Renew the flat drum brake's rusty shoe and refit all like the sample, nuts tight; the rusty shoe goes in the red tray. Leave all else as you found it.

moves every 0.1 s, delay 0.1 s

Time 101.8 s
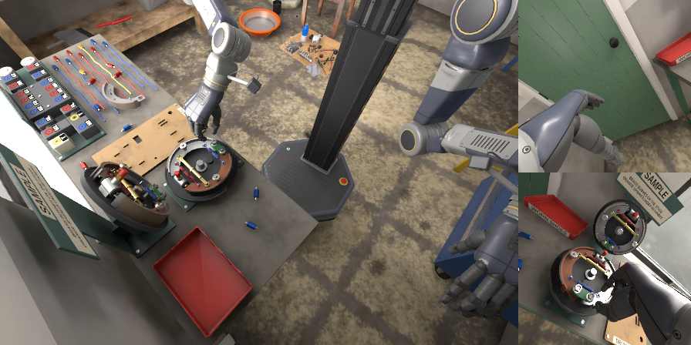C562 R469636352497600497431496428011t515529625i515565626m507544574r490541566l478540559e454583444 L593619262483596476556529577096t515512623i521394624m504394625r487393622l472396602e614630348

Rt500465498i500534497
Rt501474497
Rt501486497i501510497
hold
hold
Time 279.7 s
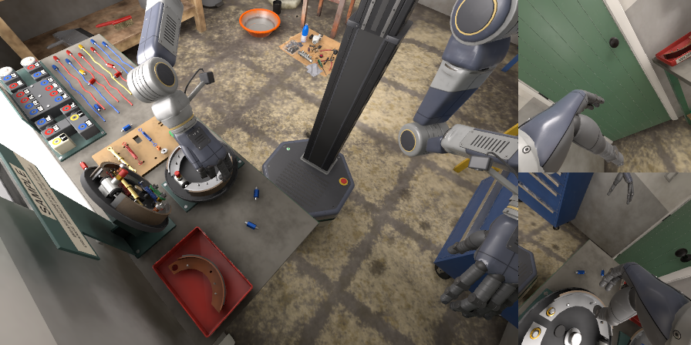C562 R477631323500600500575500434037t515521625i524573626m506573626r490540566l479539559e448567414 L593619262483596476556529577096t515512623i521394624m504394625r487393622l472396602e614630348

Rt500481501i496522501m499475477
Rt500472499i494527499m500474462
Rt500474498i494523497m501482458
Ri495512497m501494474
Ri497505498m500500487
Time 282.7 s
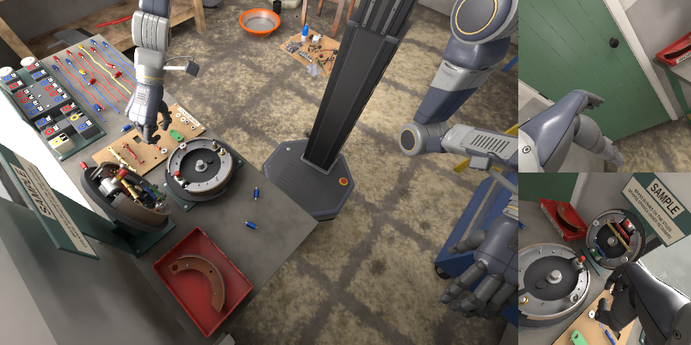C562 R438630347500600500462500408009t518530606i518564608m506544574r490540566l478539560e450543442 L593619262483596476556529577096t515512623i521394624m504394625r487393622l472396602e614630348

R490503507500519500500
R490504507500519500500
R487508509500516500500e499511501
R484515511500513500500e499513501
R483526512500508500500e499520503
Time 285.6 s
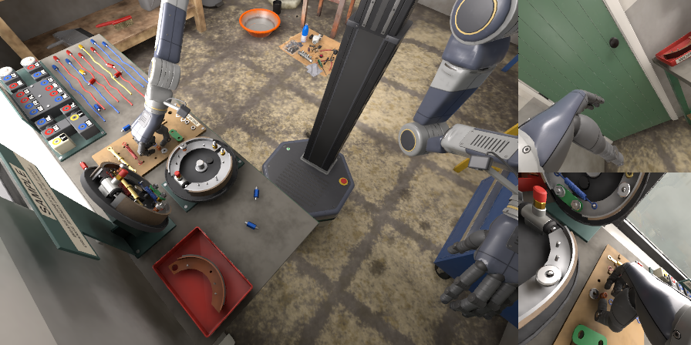C562 R425660355500600500431500428010t518529607i518565608m506544574r490540566l478539560e450569443 L593619262483596476556530577096t515512623i521394624m504394625r487393622l472396602e614630348

Rt500505500i500495500
Ri500495500
Ri501495500
Rt500501500i501495500
Rt500501500i501495500
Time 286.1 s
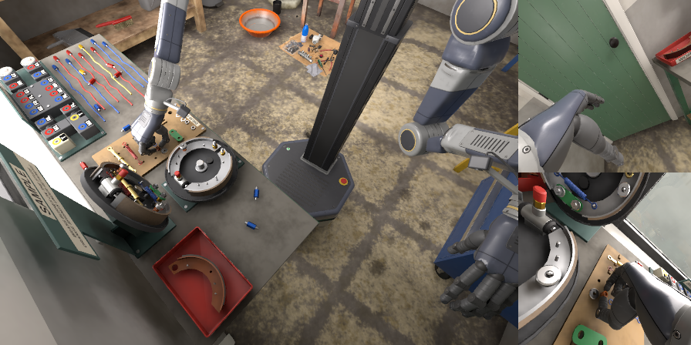C562 R425660355500600500431500428003t518534607i518560608m506544574r490540566l478539560e450569443 L593619262483596476556529577096t515512623i521394624m504394625r487393622l472396602e614630348

Rt500499499i500499499
Rt500502498i500498498m500500498r500500498l501500498
Rt501505496i501496496m500500497r500500497
Rt501505497i501496497m500500497l501501497
Rt501506498i501494498m500500497r500500497
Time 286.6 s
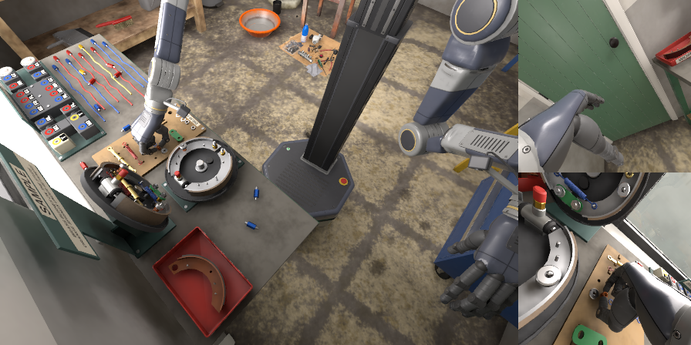C562 R425660355500600500431500428001t518534606i519557607m506544572r490540564l479539558e450569443 L593619262483596476556529577096t515512623i521394624m504394625r487393622l472396602e614630348

Rm500500497r500500497l501500497
Rm500500497l500500498
R501496500m500500497r500500497l500500498
R501491500m500500497l500500498
R501487501
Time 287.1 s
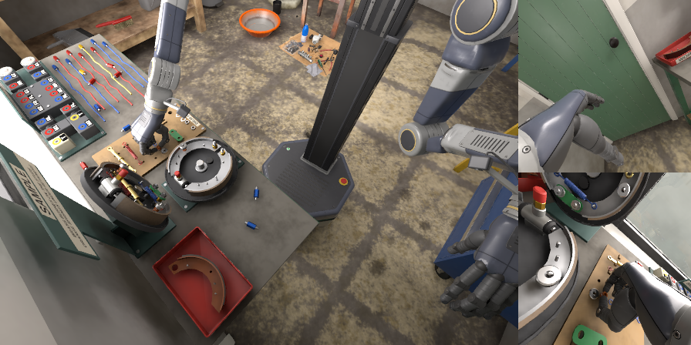C562 R425659355500600500431500428001t518534606i519557608m506544568r490540560l479540555e450568443 L593619262483596476556529577096t515512623i521394624m504394625r487393622l472396602e614630348

R501484500i501494497m500500497r500501498l500501498
R503478499
R507472497e498478499
R514468492m500501498r500501499l500501499
R521467486
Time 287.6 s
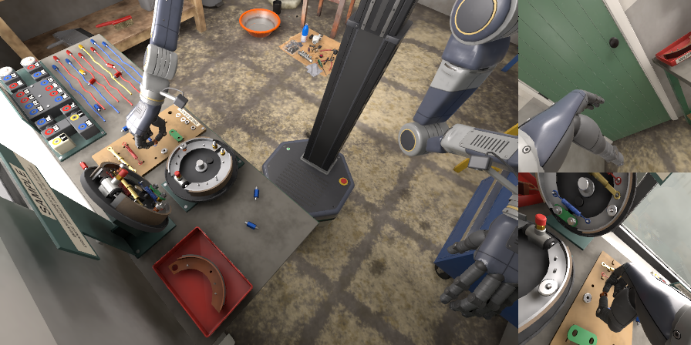C562 R426649355500600500431500428001t518534606i519556608m506544564r490541558l478541552e449561444 L593619262483596476556529577096t515512623i521394624m504394625r487393622l472396602e614630348

R530472480e497489487
R537480476r499501499e495495478 Le500500499
R541489474e495502471
R542496473e495507466
R543500473e497513464
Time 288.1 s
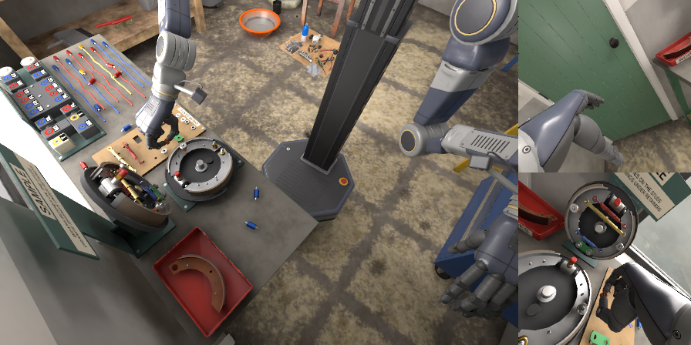C562 R443636344500600500431500428001t518534606i519556608m506545563r490542556l478542552e447556435 L593619261483596476556530577096t515512623i521394624m504394625r487393622l472396602e614630348

R543499472e499513461
R540499474e501510461
R536500477e503508463
R531501481e504507468
R525501485e505507473
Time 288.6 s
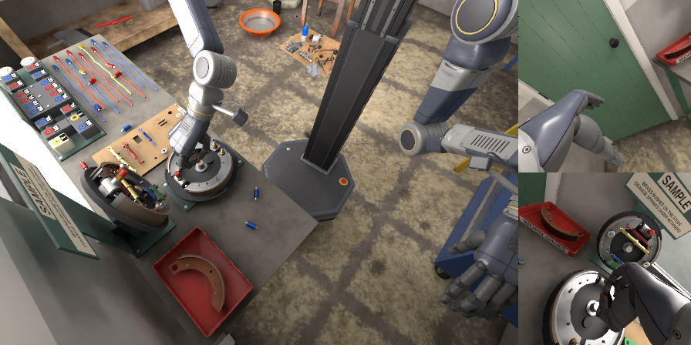C562 R465637329500600500431500428001t518534606i519556608m506545563r490542556l478542551e447561415 L593619261483596476556529577096t515512623i521394624m504394625r487393622l472396602e614630348

R516504490e504507482
R509506495
R504504499
R501501501
hold
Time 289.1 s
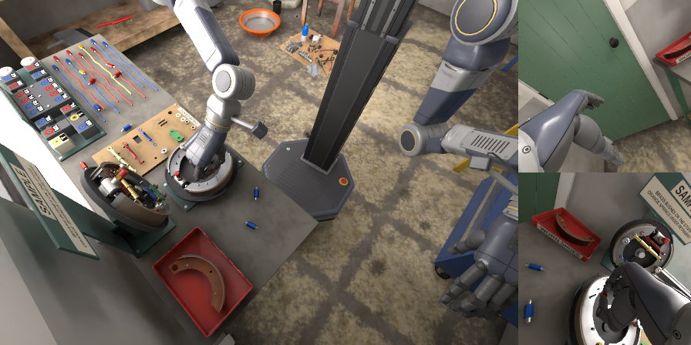C562 R473639324500600500431500428001t518534606i519556608m506545562r490542556l478542551e449564407 L593619261483596476556529577096t515512623i521394624m504394625r487393622l472396602e614630348

hold
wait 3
R503502497
R506505494
R505505495
hold
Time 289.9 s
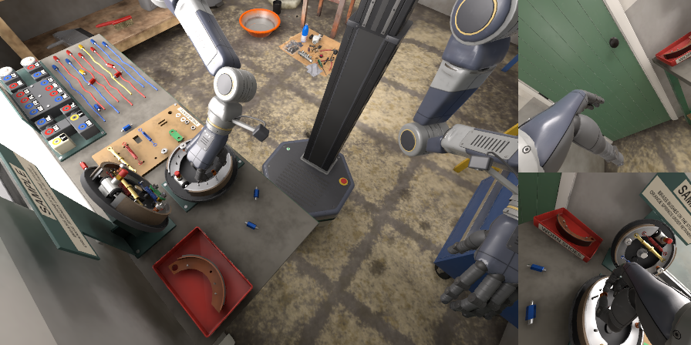C562 R474640323500600500431500428001t518534606i519556608m506545563r490542556l478542551e450566405 L593619262483596476556529577096t515512623i521394624m504394625r487393622l472396602e614630348

R500501501
R500502501
R500503501
R501503501
R501504501
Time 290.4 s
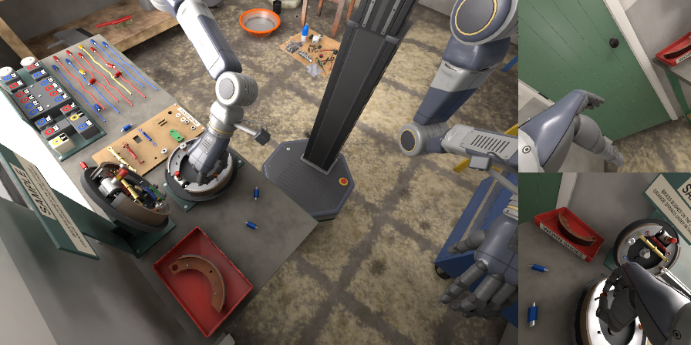C562 R474642322500600500431500428001t518534606i519556608m506545563r490542556l478542551e450567404 L593619262483596476556529577096t515512623i521394624m504394625r487393622l472396602e614630348

R501505501
R500506501
R500506501
R500505501e501500497
R500505501
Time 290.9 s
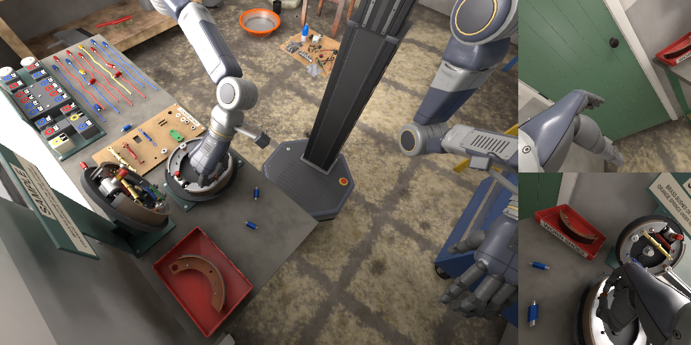C562 R475645322500600500431500428001t518534606i519556608m506545562r490542556l478542551e451569404 L593619262483596476556529577096t515512623i521394624m504394625r487393622l472396602e614630348

R500505501
R500505501
R500503500
hold
hold
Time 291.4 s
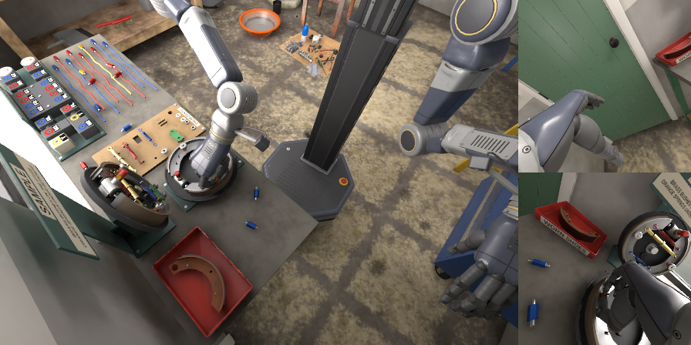C562 R474647322500600500431500428001t518534606i519556608m506545563r490542556l478542551e451570404 L593619262483596476556529577096t515512623i521394624m504394625r487393622l472396602e614630348

hold
hold
R500500501t501504499i501495497r500501499
Rt500501500i500498499r500501500
Rt500499500i500501500r500499500
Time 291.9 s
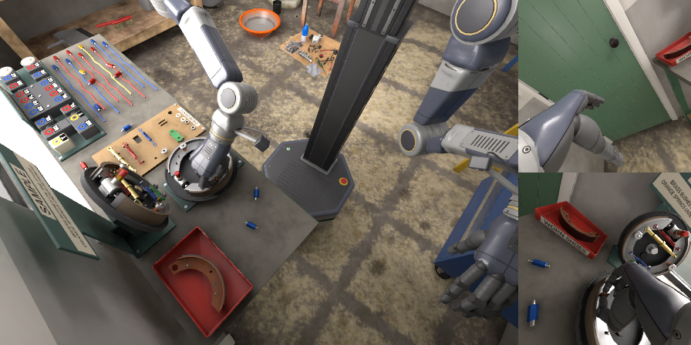C562 R474647322500600500431500428002t518534606i519556608m506545562r490542556l478542551e451570404 L593619262483596476556529577096t515512623i521394624m504394625r487393622l472396602e614630348

Rt500498500i500502500r500499500
Rt500496501i500504500
Rt500495501i500505500
Rt499494501i498509500m500499505r500499502l500499501
Rt499498499i498509500m500499506r500499506l501498505
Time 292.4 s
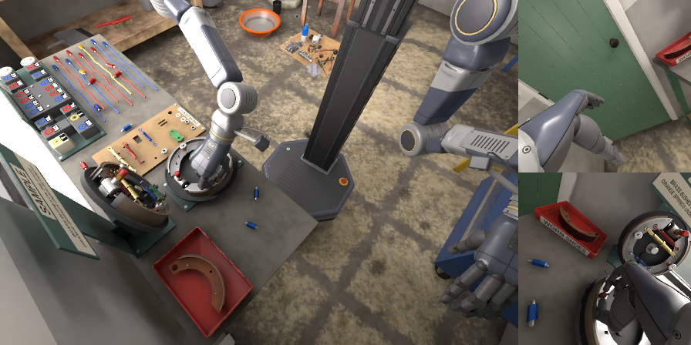C562 R474647322500600500431500428007t518530607i519559608m506545563r490542556l478542551e451570404 L593619262483596476556530577096t515512623i521394624m504394625r487393622l472396602e614630348

Ri498508500m500500506r500499505l500499504
Rm500500506l500499503
Rt500501499m500500506r500500502l500500502
R501499501t500502499i500499499r500500504l501499504
R501498501t501504499i501496499m500500499r500500502l501500501
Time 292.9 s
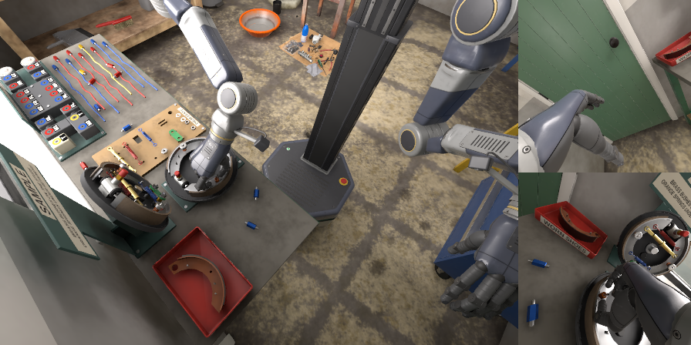C562 R474647322500600500431500428014t517528606i517569607m506544572r490540562l478540556e451570404 L593619262483596476556529577096t515512623i521394624m504394625r487393622l472396602e614630348

R500492500t500503499m500500497r500501499l501500499
R500485501i500497500r500500497
R497478504t500497501i500500501m500500503r500500502l500500502
R492474507500501500500t500499500i500499500m500500503e495482510
R481481515500505500500t500497501i500500501m500500503r500500502l500500502e494485518
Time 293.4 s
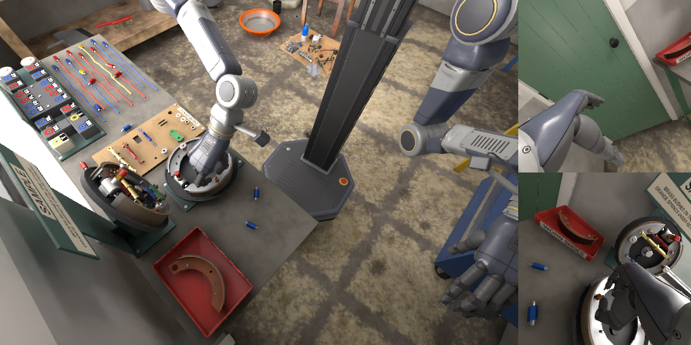C562 R474642323500600500431500428009t517531605i518565607m506544571r490540563l479539557e450567405 L593619261483596476556529577096t515512623i521394624m504394625r487393622l472396602e614630348

R469492523500508500500r500500501l500500501e494492527
R462498529500510500500t500499501r500500501e494493534
R459499531500510500500e496494535
R458500532500510500500e498494535
R459501531500510500500e500497533
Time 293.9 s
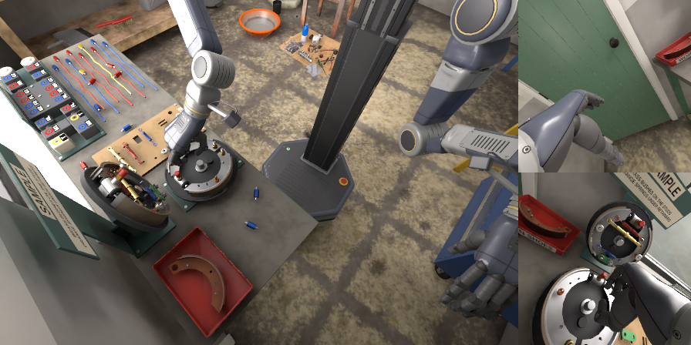C562 R457636334500600500421500438011t517528606i518565608m506544574r490540566l478539560e447561420 L593619262483596476556530577096t515512623i521394624m504394625r487393622l472396602e614630348

R460504530500512500500e501499529
R462511529500513500500e502503523
R466519525501509500500
R474527520501504500500
R484529513
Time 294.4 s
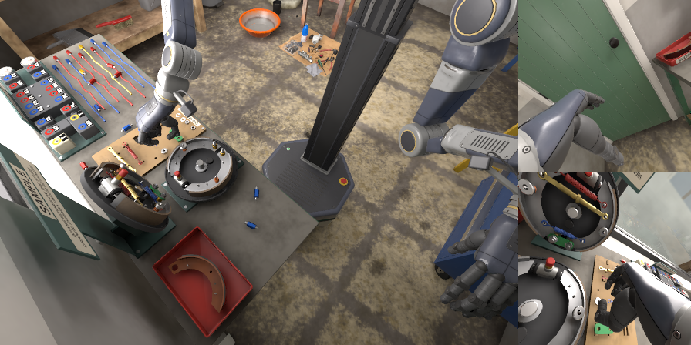C562 R435641350500600500411500455011t517529607i518565608m506544574r490540566l478539560e447562435 L593619262483596476556530577096t515512623i521394624m504394625r487393622l472396602e614630348

R492526507e502515501
R497520503e501510498
R500514501
R501507501
hold
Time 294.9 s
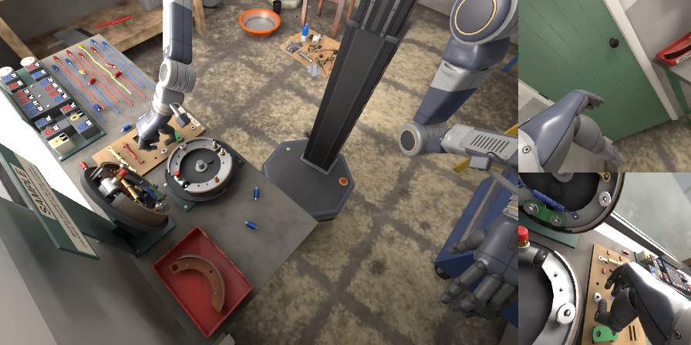C562 R430654353500600501410501456011t517529607i518565608m506544574r490540566l478539560e448569437 L593619262483596476556529577096t515512623i521394624m504394625r487393622l472396602e614630348

hold
hold
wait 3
R500506500t500498500i500502500
R500513499
R500513500
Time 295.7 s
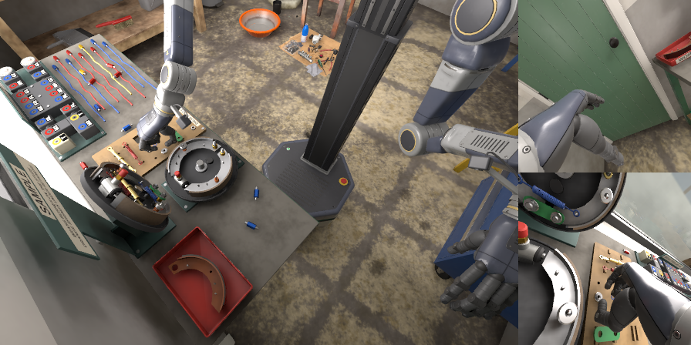C562 R430656353500600501410500456011t517528607i518566608m506544574r490540566l478539560e449570436 L593619262483596476556529577096t515512623i521394624m504394625r487393622l472396602e614630348

R500509500
R500506501
R501505501
hold
hold
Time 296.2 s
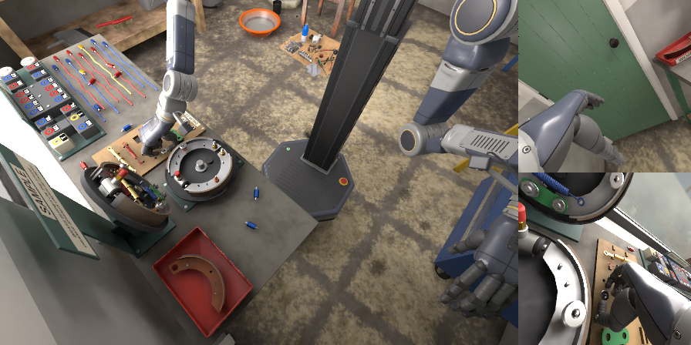C562 R430661353500600501410500456014t518527607i518567608m506544574r490540566l478539560e449574435 L593619262483596476556529577096t515512623i521394624m504394625r487393622l472396602e614630348

Rt500504500i500496500
Rt500505500i500495500
hold
Ri500496501
Rt500497499i500500501
